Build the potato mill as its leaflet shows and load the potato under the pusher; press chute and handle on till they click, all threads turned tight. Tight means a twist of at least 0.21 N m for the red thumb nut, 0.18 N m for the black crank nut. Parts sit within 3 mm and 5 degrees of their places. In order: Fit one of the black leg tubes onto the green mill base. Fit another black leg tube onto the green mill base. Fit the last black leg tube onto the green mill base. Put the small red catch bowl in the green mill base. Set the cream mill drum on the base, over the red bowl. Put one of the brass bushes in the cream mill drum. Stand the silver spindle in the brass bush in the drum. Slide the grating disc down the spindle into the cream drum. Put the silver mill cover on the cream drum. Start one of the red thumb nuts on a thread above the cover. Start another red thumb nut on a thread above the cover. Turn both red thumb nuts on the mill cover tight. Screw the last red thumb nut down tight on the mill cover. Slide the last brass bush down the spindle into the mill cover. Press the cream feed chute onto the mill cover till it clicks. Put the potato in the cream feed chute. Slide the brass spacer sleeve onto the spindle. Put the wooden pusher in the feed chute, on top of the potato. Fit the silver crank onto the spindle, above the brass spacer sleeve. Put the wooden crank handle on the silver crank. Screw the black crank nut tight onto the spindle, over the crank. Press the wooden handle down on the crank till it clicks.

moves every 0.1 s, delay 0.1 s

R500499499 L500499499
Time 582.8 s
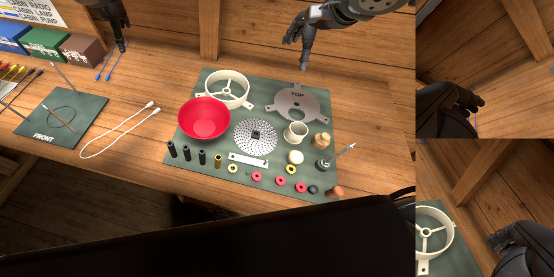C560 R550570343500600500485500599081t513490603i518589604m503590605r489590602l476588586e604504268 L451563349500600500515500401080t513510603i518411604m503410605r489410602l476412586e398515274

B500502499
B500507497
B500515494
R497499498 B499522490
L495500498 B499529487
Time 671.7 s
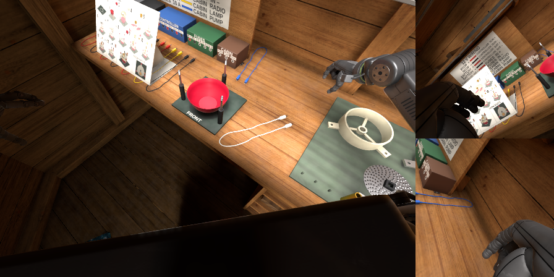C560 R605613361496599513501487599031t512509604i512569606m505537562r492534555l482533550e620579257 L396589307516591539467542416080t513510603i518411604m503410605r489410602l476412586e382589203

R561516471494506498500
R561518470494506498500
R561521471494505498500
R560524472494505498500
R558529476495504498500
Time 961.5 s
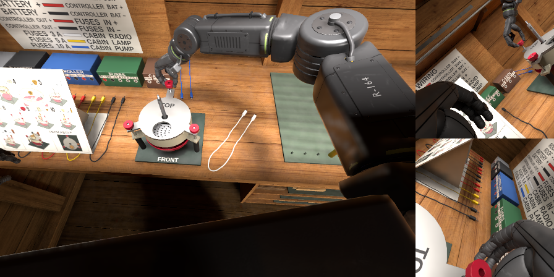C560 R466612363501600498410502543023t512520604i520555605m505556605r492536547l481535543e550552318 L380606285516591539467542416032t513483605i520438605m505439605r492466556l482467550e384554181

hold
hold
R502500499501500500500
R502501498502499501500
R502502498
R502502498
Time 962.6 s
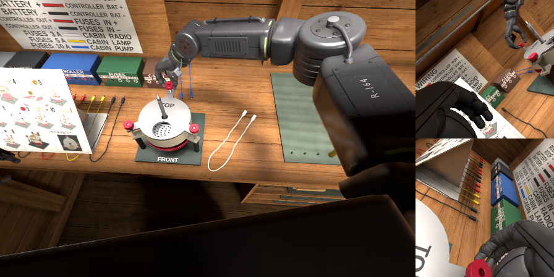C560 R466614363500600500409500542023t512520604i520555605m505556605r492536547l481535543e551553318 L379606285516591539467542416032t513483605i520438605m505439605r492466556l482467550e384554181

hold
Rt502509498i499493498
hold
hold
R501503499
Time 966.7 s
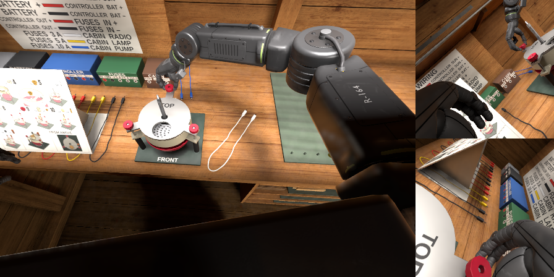C560 R466617363502600500409502541021t511524604i520558605m506556604r492534554l482533548e550556318 L379606285516591539467542416032t513483605i520438605m505439605r492466556l482467550e383554181

R500498498501560501500r500500498l501500498e477478498
R499498498502561501500t505513497r500500498l501500498
R499498499502562500500
R499498499502563500500t505513497r500500498l500500498e452504493
R499498499502562500500e451516492
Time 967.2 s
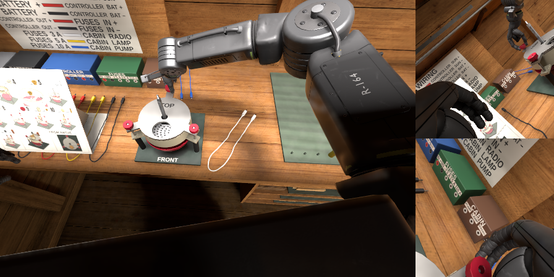C560 R466617363500600499481501598021t511523604i520557605m505556605r492534550l483533546e538548317 L379606285516591539467542416032t513483605i520438605m505439605r492466556l482467550e384554181

R500498499502548500500t506515496m499495498r500500498l500500498e462520491 Le499500501
R500498499501529499500
hold
hold
Rr500501499l500501500
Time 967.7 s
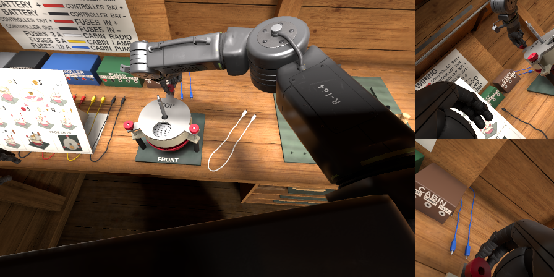C560 R466617363500600499532501595021t511522604i520557605m504555604r492534548l482533543e529554315 L380607285516591539467542416032t513483605i520438605m505439605r492466556l482467550e384554182

hold
Rt504510497i499496499m500497499
R500499500501501500500t501502500i500499500m500499500r500499500l500499500
R500499500501496500500t500499500i500501500m500501500r500499501
R500499500500478500500t500499500i500501500m500502500e520503505
R500499500500459500500t501498500i500502500m500502500
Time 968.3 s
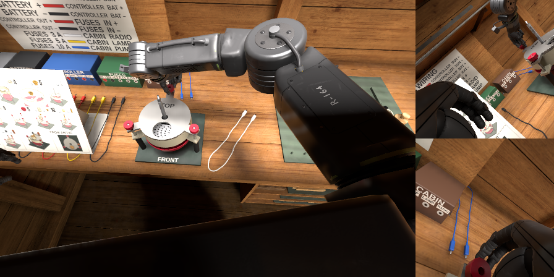C560 R466617363501600500530500595024t510521605i520558605m504556605r492533548l482533543e530554316 L380607285516591539467542416032t513483605i520438605m505439605r492466556l482467550e384554182

R501499499500446501500t501498500i500502500m500502500
R502499499500441501500
R502499498500439501500e542498504
R502499498500439501500
R502498499500439501500r500500502l500500501
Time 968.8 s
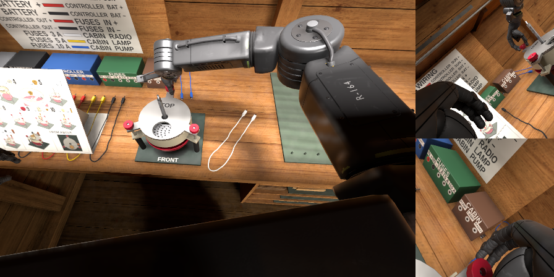C560 R466617363501600499463501593028t511518605i520560605m504559605r492533548l482533543e545554318 L380606285516591539467542416032t513483605i520438605m505439605r492466556l482467550e384554181

R501498500500439502500l500500502
R500498500500439502500i500499500m501500500
R501498500500439502500r500500501
R501498500500439502500
R501499500500443503500t501505500i500496500m500497500r499500505l500500505
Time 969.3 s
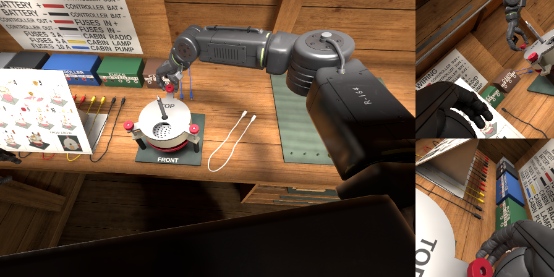C560 R466617363503600500403503523029t511518605i520560605m505559605r492533551l482533545e547563317 L379607285516591539467542416032t513483605i520438605m505439605r492466556l482467550e384554181

R500499498500460503500i500495500m500495500
R500500497500484502500t501505500i500499500
R502499497501515500500t501502500i500498500m501500500
R503499498501539499500t501509498i499496499m500499499r500501499l501500499e536488506
R503499498501553500500t502515496i499493498m500496498r500500497l501500498
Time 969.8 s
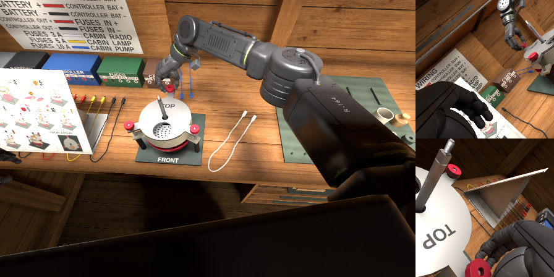C560 R466617363501600500400501493024t512521605i520558606m505557605r491533555l482533550e545565317 L380607284516591539467542416032t513483605i520438605m505439605r492466556l482467550e384554181

R502499497500559501500t502515496i499492498m499493498
R500499497500560502500t503514496i499490498m500492498r500500498l501500498
R500499497501561502500r500500498l501500498
R500499498501561502500r500500498e484477500
R500499498502561502500t504514496r500500498l500500498
